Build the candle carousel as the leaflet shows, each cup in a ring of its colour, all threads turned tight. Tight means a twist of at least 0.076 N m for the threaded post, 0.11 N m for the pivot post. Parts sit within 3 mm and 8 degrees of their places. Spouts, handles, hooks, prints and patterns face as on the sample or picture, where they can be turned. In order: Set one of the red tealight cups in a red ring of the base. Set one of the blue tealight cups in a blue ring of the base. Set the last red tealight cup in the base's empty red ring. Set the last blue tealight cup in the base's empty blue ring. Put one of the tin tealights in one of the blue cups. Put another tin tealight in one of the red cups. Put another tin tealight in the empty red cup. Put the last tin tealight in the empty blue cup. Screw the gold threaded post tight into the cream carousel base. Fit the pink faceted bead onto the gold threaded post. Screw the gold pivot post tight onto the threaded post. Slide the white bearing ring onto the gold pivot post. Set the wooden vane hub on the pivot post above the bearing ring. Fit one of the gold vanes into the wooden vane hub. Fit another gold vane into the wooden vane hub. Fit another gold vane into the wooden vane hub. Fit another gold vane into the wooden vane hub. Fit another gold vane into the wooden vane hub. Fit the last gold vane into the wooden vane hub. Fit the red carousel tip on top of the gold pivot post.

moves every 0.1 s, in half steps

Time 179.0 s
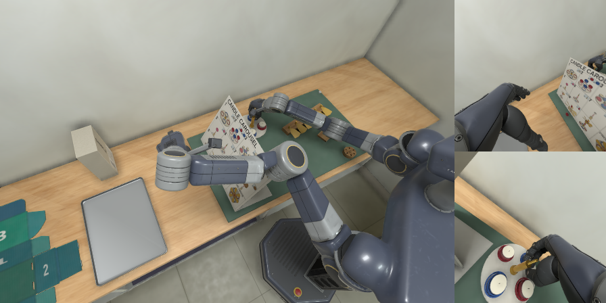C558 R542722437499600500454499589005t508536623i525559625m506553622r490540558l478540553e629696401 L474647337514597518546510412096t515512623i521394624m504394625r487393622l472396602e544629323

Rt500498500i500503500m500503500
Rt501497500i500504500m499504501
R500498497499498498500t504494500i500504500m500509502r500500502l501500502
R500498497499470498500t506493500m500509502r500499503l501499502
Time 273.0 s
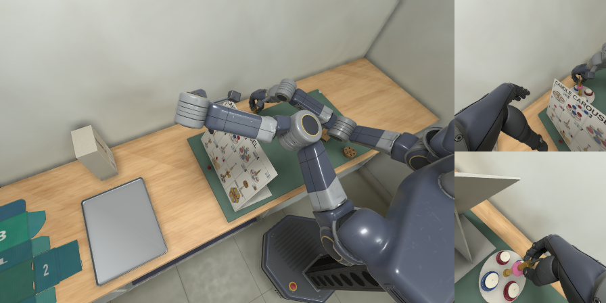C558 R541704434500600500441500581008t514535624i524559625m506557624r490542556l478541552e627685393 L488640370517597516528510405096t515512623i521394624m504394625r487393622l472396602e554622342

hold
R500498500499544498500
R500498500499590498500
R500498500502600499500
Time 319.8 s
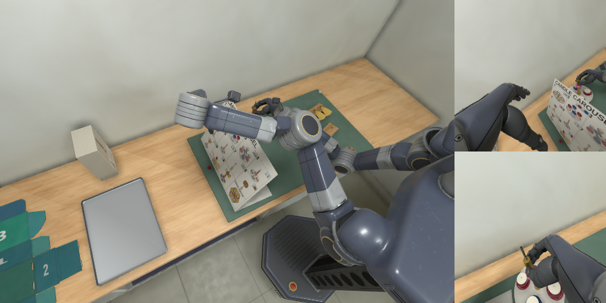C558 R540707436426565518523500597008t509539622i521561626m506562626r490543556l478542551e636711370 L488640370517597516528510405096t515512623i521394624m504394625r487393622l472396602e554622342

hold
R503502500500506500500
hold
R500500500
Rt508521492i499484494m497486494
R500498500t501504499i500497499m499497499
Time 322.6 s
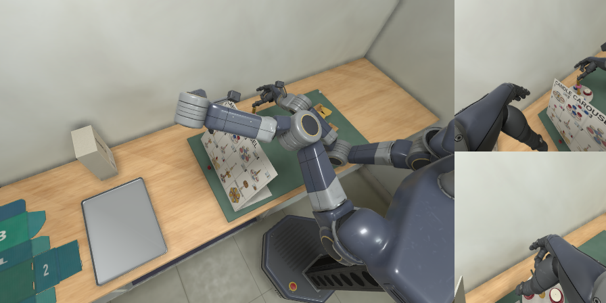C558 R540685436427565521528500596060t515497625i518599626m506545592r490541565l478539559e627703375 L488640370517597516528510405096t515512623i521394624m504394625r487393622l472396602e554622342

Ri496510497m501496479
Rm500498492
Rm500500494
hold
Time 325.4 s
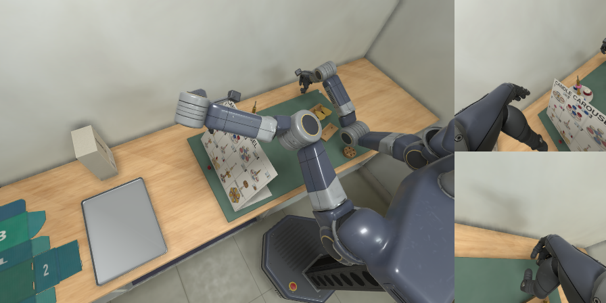C558 R606709478498600500501500600013t517527606i517567607m506544574r490541565l478539559e647696396 L488640370517597515528510405096t515512623i521394624m504394625r487393622l472396602e554622342

R579536548t500500501
R579536548500500497500
R580534547
R579534548
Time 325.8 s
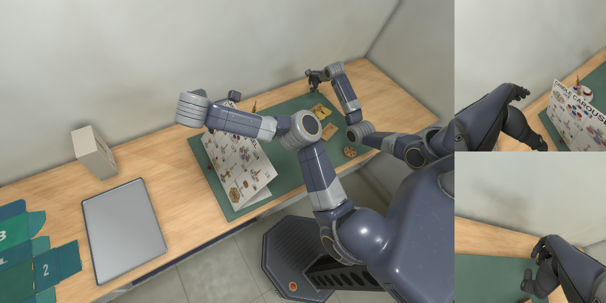C558 R624718490500600499500501600014t517527607i517568607m506544574r490541565l478539559e655697398 L488640370517597516528510405096t515512623i521394624m504394625r487393622l472396602e554622342

R579536548
R578538547
R575538544
R568536541
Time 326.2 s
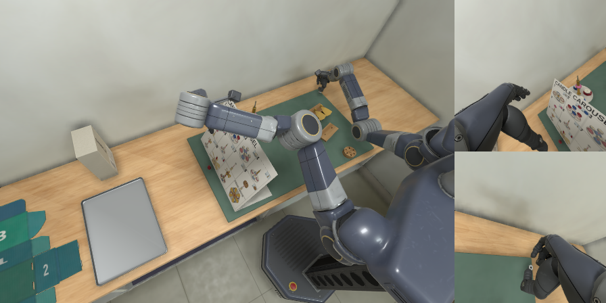C558 R641726500500600499500501600014t517527607i517568607m506544574r490541566l478539559e661695401 L488640370517597515528510405096t515512623i521394624m504394625r487393622l472396602e554622342

R557534532
R542532523
R525522514
R512514506
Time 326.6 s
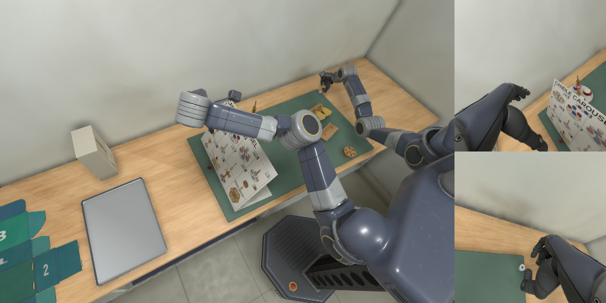C558 R649733506500600499500501600014t517527607i517568607m506544575r490541566l478539559e664692403 L489640370517597515528510405096t515512623i521394624m504394625r487393622l472396602e554622342

hold
R500500497
hold
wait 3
R499496496
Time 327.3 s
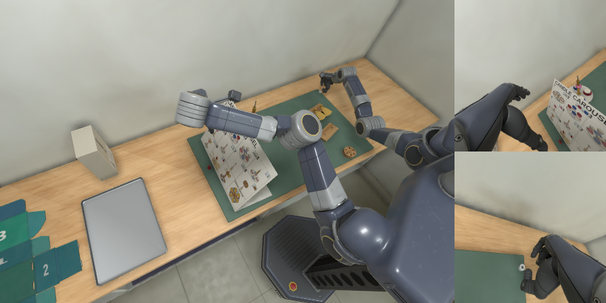C558 R649734506500600500500500600014t517527607i517568607m506544575r490541566l478539559e664692403 L488640370517597515528510405096t515512623i521394624m504394625r487393622l472396602e554622342

R498496494
hold
hold
hold
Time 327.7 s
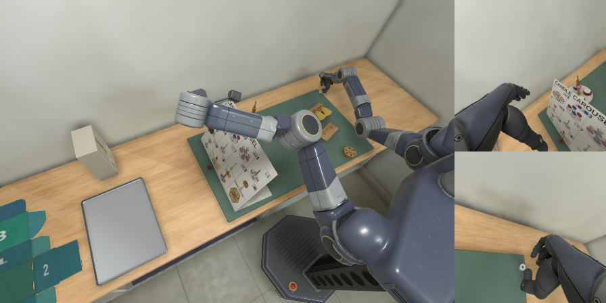C558 R649734505500600500500500600014t517527607i517568607m506544575r490541566l478539559e664692403 L488640370517597515528510405096t515512623i521394624m504394625r487393622l472396602e554622342

R499512496
R499526496
R501534494
R502530496502500499500
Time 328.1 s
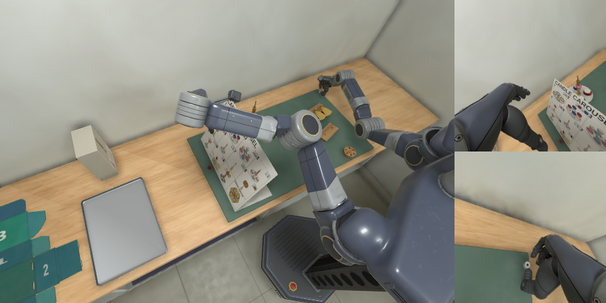C558 R649740505500600500500500600014t517527607i517568607m506544575r490541566l478539559e664693402 L488640370517597515528510405096t515512623i521394624m504394625r487393622l472396602e554622342

R500520497
R498510497
hold
R500500497
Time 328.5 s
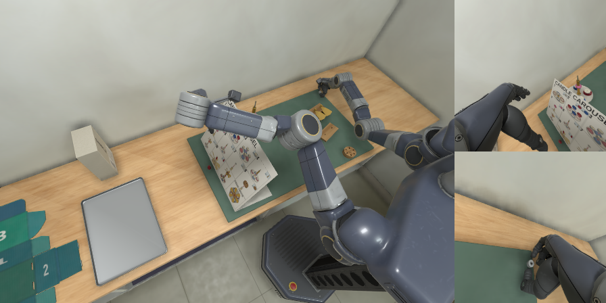C558 R649742505501600500500500600014t517527607i517568607m506544575r490541566l478539559e664694401 L488640370517597515528510405096t515512623i521394624m504394625r487393622l472396602e554622342

hold
hold
R500498497t500505499i500496500
R500500497
Ri500496501
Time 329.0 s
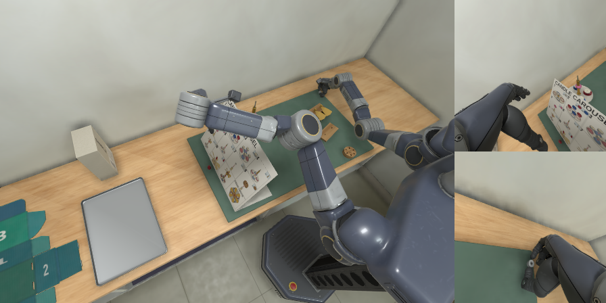C558 R649743505501600500500500600008t517531606i518565607m506544574r490541566l478539559e664694402 L488640370517597515528510405096t515512623i521394624m504394625r487393622l472396602e554622342

Rt500502500i500496500
Ri500495500
Rt500501500i500495500
Rt500502500i500495500
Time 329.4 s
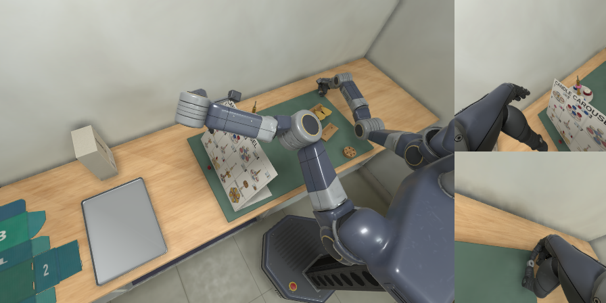C558 R649742505501600500500500600005t517532606i518561608m506544574r490541566l478539559e664694402 L488640370517597515528510405096t515512623i521394624m504394625r487393622l472396602e554622342

Rt500503500i500495500
R499490496t500500499i500499499
R497480492t501502498i501497498m500500498r500500499l501500499
R485466486t501503498m500500497r500500497l501500497
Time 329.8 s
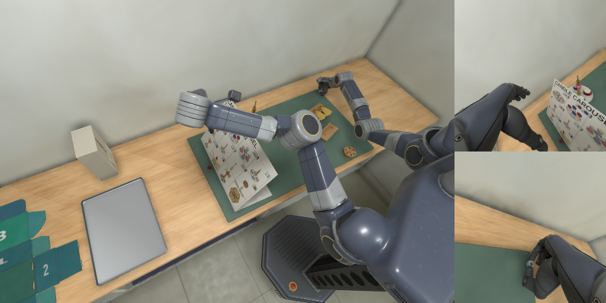C558 R648740504501600500501500600003t517533606i518559607m506544573r490541565l479539559e664694401 L488640370517597515528510405096t515512623i521394624m504394625r487393622l472396602e554622342

R469458478t500501499i500499499m500500497e496506495
R450454467t500501500i500498500m500500497r500500497
R435452456i500498499m500500497r500500497l500501498
R424452449i500497499m500500497r500501498
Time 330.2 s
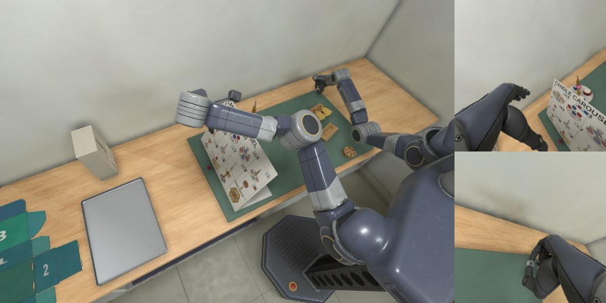C558 R636730497501600501500499600003t518533606i518559608m506544569r490541561l479540555e661697398 L488640370517597515528510405096t515512623i521394624m504394625r487393622l472396602e554622342

R420452447t500502499m500500497r500501498
R419456446t500503499i501496499l500500499
R419456446t500503498i501496498m500501498r500501498l500501498
R419458446t500504498m500501498r499501498
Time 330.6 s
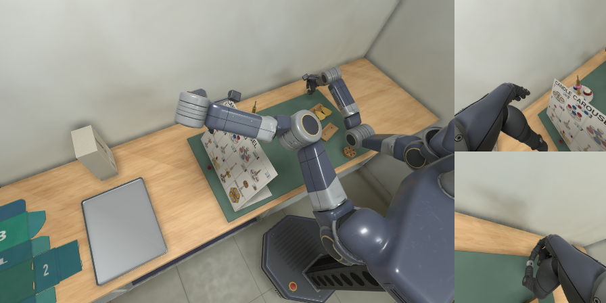C558 R618720485501600501501499600003t517533606i519559608m506544567r490542559l478541553e655699395 L488640370517597515528510405096t515512623i521394624m504394625r487393622l472396602e554622342

R416458445i501495498m500500497r499501497l500501498
R418458447m500500497l500501498
R418458447i500496498
R418460447t500503499
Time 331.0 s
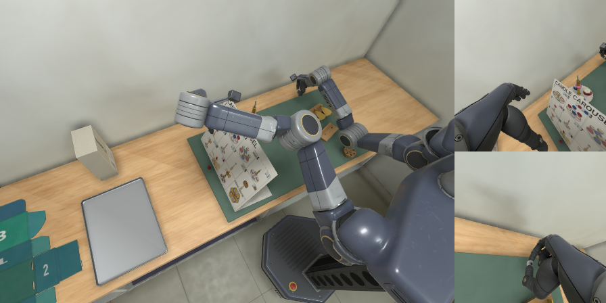C558 R599711474501600501501499600003t517533606i518559608m506545563r490542557l478542551e646698394 L488640370517597515528510405096t515512623i521394624m504394625r487393622l472396602e554622342

R418460444t500501499i500498498m500500501l501499501
R418460444m500500502r500500502l501499502e457474502
R416462445i500498499m500500503r500499502
R418462447i500497499r500499502l500499502
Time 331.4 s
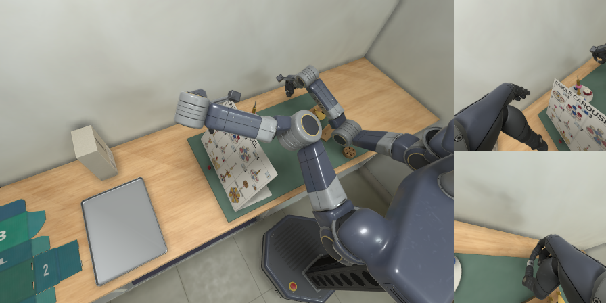C558 R583704463501600501501499600003t517533606i518559608m506544565r490542558l479541553e636693394 L488640370517597515528510405096t515512623i521394624m504394625r487393622l472396602e554622342

R418462447t500501500
R418462444m500500501r500500501
R418464444m500499501
R416466445r500500501
